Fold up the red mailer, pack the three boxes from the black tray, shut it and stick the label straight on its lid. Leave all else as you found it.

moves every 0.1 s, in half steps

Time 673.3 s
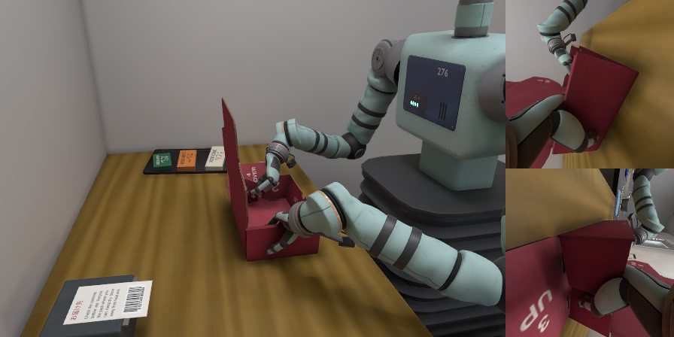C524 R500612463427567486519501402000t514533604i518542605m503541604e581602531 L510614406453588498525511404004t509469602i517453604m503451604e598591354

Lt501497500i500502500m500501500
Lt500501500i500499500m500499500
L500518494i500499500
L500520494t500501500i500498500m500498500
L500522494t500502500i500498500m500498500
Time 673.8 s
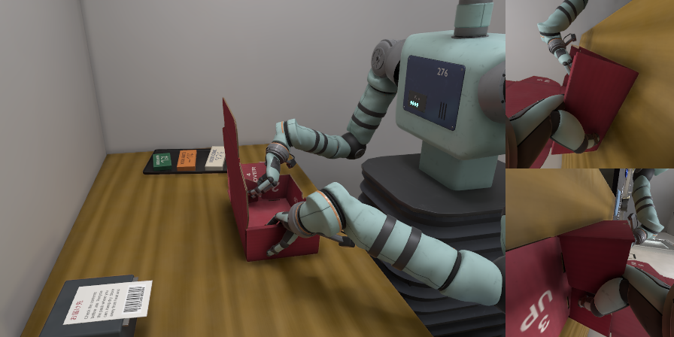C524 R500612463427567486519500402000t514533604i518542605m503541604e581602531 L510614406453588498525511404008t508471603i517451604m503449605e598591354

L500524494t501506500i500494500m500494500
L498524494t503514501i500487501m500488500
L498524494i501487501m500488500
Lt503509501
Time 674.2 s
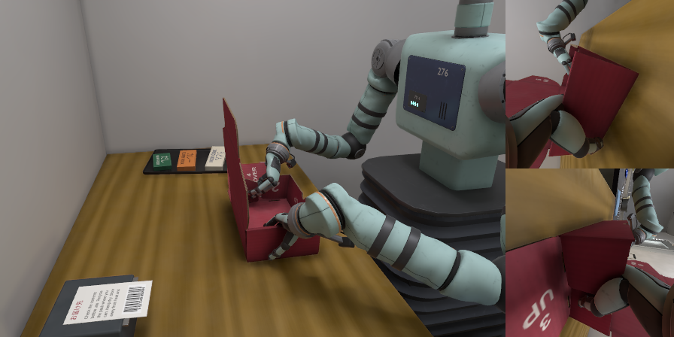C524 R500612463427567486519500402000t514533604i518542605m503541604e581602531 L510615406454589498526511404029t510481604i517440605m503439605e598591354

L498524494
Lt502502500
Li500499500
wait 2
L500494494494512500500t500506500i500494500m500495500
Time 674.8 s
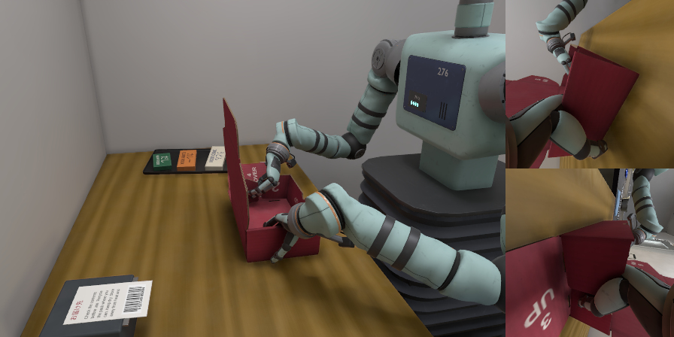C524 R500612463427567486519501402000t514533604i518542605m503541604e581602531 L510615406454589498526511404037t513485604i517436605m503435605e598591354

L504464494490518492500t500511500i500489500m500489500
L506434500496508484500t500516500i500484500m500484500
L512414504501496476500t500517500i500487500m500483500e449450475
R504496502500500502500 L516410508501490472500i500489500e445442476
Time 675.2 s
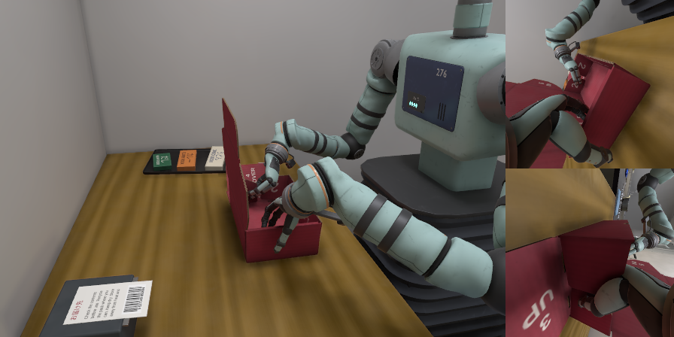C524 R499612463428568486519501402000t514533604i518542605m503541604e581602531 L512603406467594497521504402067t513500604i518421606m503420605e588582348

Rt502536477i497473483m502489493 L516416512501488470500e445438480
L507448532503482474500t500502500e450460503
L496480558505474480500e457488527
L492494570506470484500e459502539
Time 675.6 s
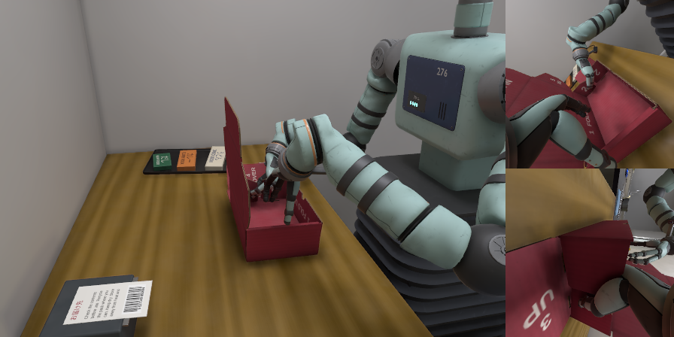C524 R500612463427567487519501402000t513533604i518542605m503541604e582602531 L513592413486599495536500407079t513507604i518415605m503414605e577573348

L494498570506468484500
L496500568508468484500
L496508562508470486500
L499540542504476492500
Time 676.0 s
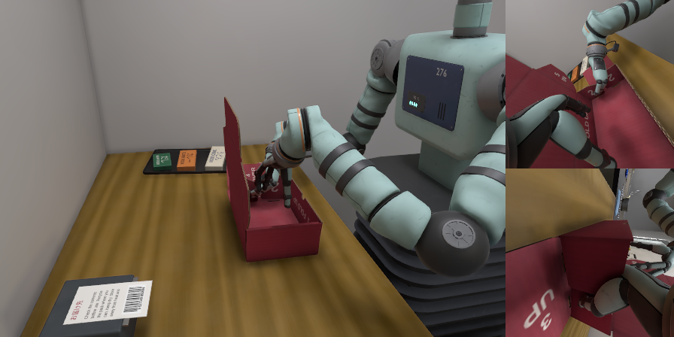C524 R500612463427567487519501402000t513533604i518542605m503541604e581602531 L512593428499600498557499418079t513507604i518415605m503414605e569574357

L499574522504484498500
L502592506504486500500e543558525
L504594500502488502500
L504578500
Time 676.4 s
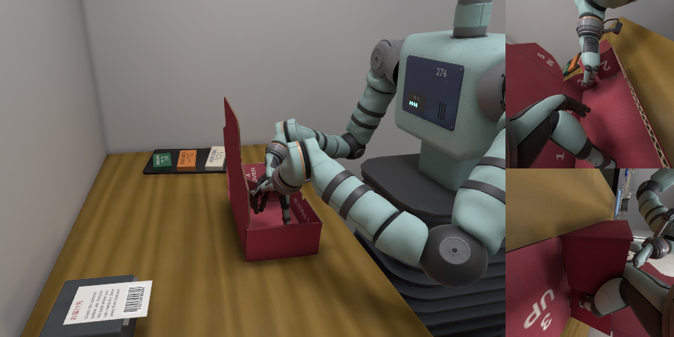C524 R500612463427568486519501402000t513533604i518542605m503541604e581602531 L512612431500600501566500425079t513507604i518415605m503414605e577584362

L504554498
L502526498
Lm500500501
Lm500500502
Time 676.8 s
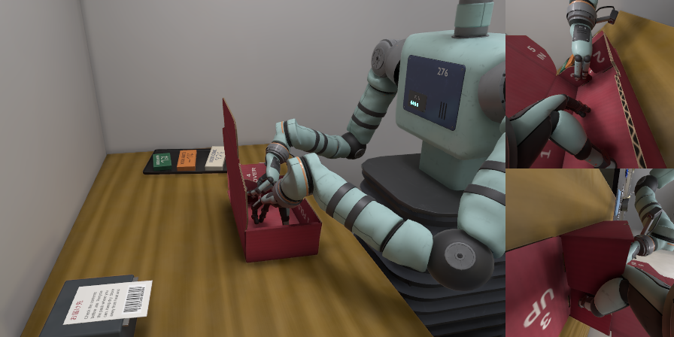C524 R500612463427567486519501402000t513533604i518542605m503541604e581602531 L512617431499600501566502425080t512507604i518415606m503415604e579586363

hold
Rt501528485i498479488m501492495
Rt500510497i499492497m500497499 Li500500499
Rt500499500i500501500m500501500 L502518496
Rt500499500i500501500 Lt501498501m500499502
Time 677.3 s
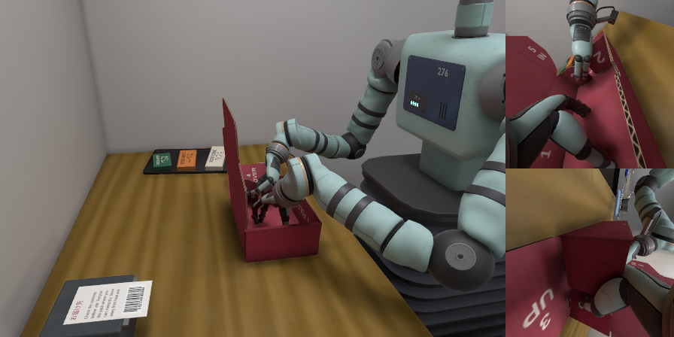C524 R500612463427567486519501402000t513531605i517542605m503542605e581602531 L512617431498600501566502425079t512508604i518415605m503415604e579586363

Rt500499499i500502500m500502499
Rt500500499i500506501m500503500 Li500499500m501499502
Rt500497499i500510500m500507500
Rt500491500i500514499m500512501 Li500500501m501499502
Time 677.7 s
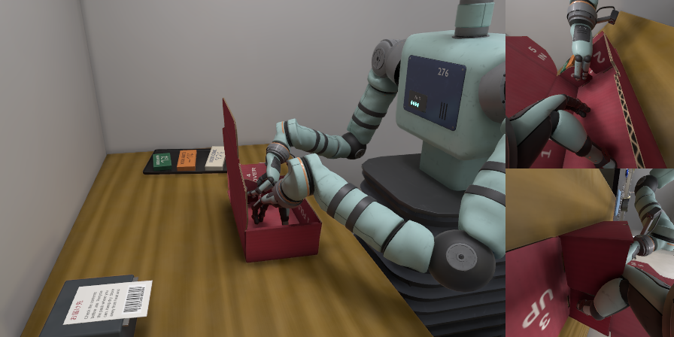C524 R500612463427567486519501402004t513528604i517545606m503545604e581602531 L512617431498600502566503425079t512507604i518414605m503415605e579587363

Rt499488500i500517499m500512501
Rt499492500i501510499
Rt500498500i501504500 Lm500498502
Rt500502500m501502500
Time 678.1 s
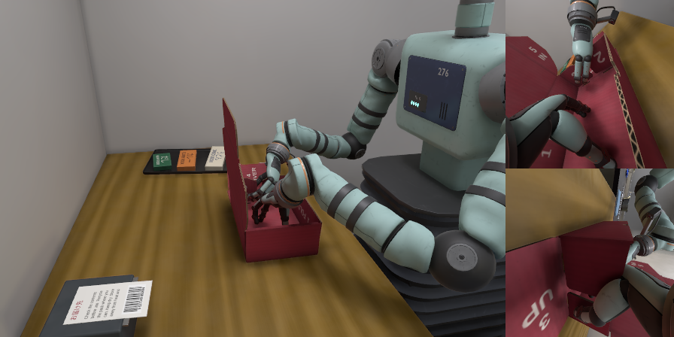C524 R500612463427567486519501402027t512518604i518558605m503557605e581602531 L512617431498600502566503425079t513507604i518415605m504415605e579587363

hold
hold
hold
Rt500501500
R498494500500500496500
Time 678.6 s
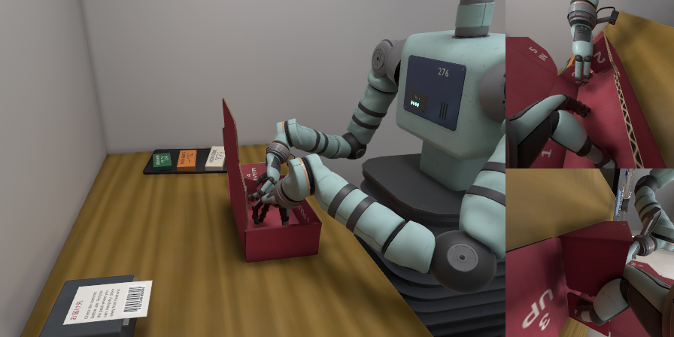C524 R500612463427567486519501402025t513520604i518558605m504558605e581602531 L512617431497600502566503425079t513507604i518415606m503415606e579587363

R500478502502500484500
R500462506505500470500
R498456506507500462500 Lm500498501
R496456506507500462500e420464510
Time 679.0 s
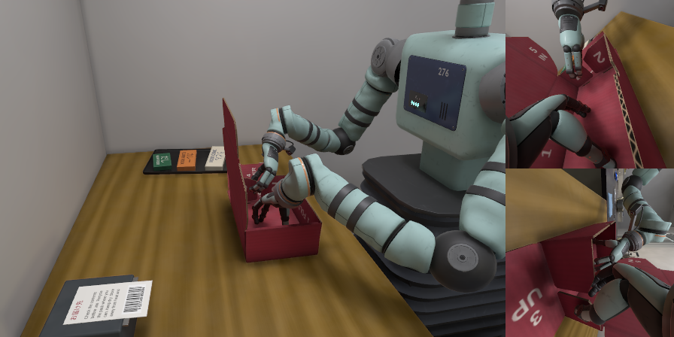C524 R501605464441580489519500402024t513521604i518558605m504558605e570598533 L512617431497600502566503425079t512506604i518415606m503415606e579587363

R498456506507500462500e424460510
R498456506507500460500e424452514 Lt502499500
R496460512507500460500
R495466524503500464500
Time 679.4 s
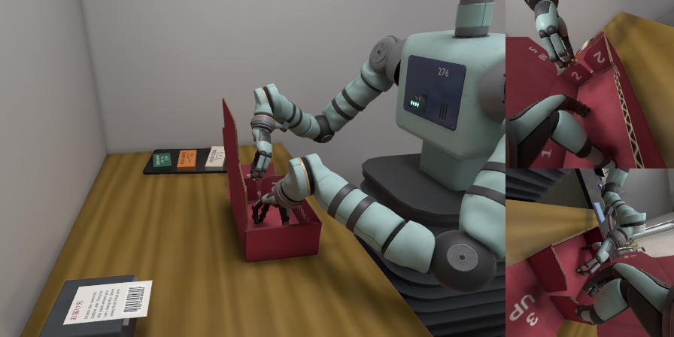C524 R501597466467594494519500402024t513521604i518558605m504558605e554588536 L512617431498600502566503425079t513507604i518415606m504415606e579587363

R490478558491498470500
R485490596481496475500e518484557
R485498614477494479500e530488557 Lm500497501
R483504612475494481500e527486551 Lm500497501
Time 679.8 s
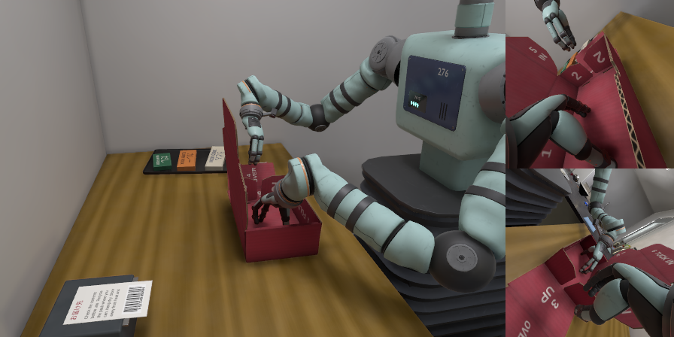C524 R499594484486597482521485403024t513521604i518558605m504558605e555582547 L512617431498600502566503425080t513507604i518415606m504415606e579587363

R483520600472496483500e525492535 Lm500497500
R488540580472496483500e522504517
R495560540476496489500
R500570502482498495500
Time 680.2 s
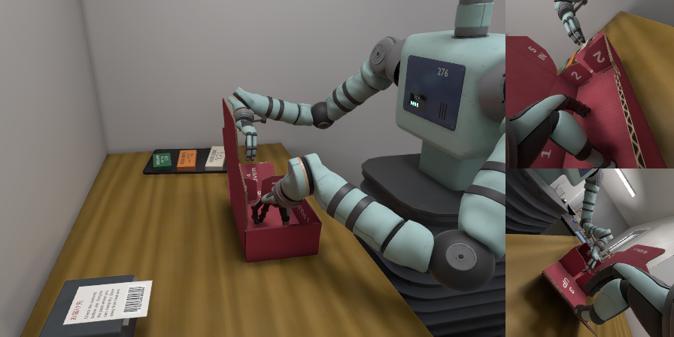C524 R497602500498592462521463409024t513521604i518558605m504558605e559583551 L512617431498600501566502425080t513508604i518415606m503415605e579587363

R502546490 Lt501497500
R500514494
Lt501496501
R500498498500500500500
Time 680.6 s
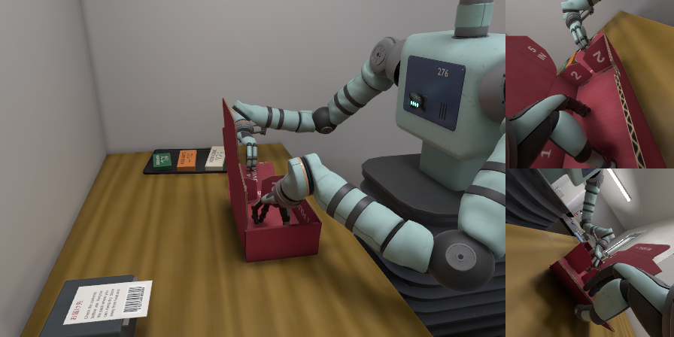C524 R498608499498591458521460411024t513521604i518558605m504558605e561586548 L512617431498600501566502425080t513507604i518415605m504415604e579586363

Lt502495501m500497502
Rt500502500i500499500m500498500
R498498496502498500500t500504500i500497500m500496500
R498496492504498500500m500496500
R498494490506500500500t500504500i500497500m500496500
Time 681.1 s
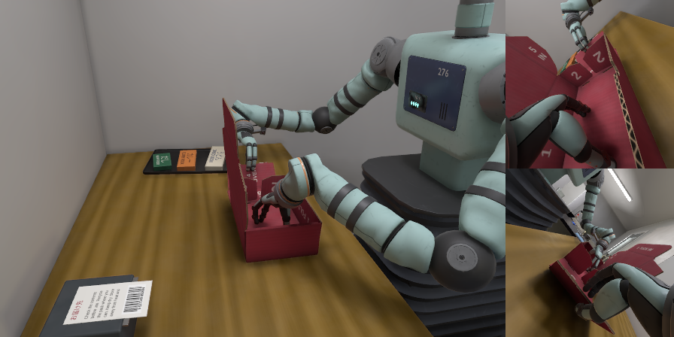C524 R498608498499591460522461411019t513524604i518555605m504555605e560585548 L512617431498600501566503425079t513507604i518415605m504414605e579587363

R500490488508502502500t500503500i500497500m500496500
R502488486512502502500t500503500i500497500m500496500
R504486482514502502500t500503500i500497500m500495500 Lm499498501
R503486478516502502500t500499500i500497500m500495500
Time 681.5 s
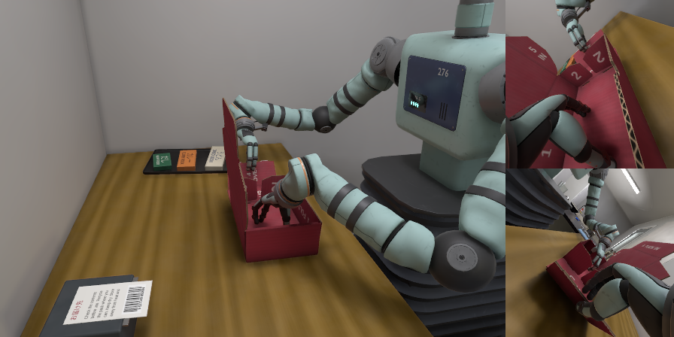C524 R498606495496595468521469407012t513526604i518552605m504550605e560585549 L512617431498600501566503425079t513507604i518415605m504414605e579587363

R503484474518500503500i500496500m500495500
R505474464524502505500m500495500
R507460454530504507500i500496500m500495500
R510446440534504507500i500496500e454468489
